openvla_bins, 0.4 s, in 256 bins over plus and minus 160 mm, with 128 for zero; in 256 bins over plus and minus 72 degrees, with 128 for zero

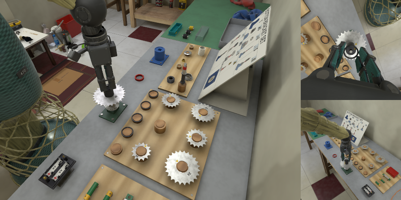R -149 -65 604, 1 68 73, -33 -69 64, 41. Camera 546, -1 -68 -73

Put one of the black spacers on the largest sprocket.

128 139 139 128 128 128 63
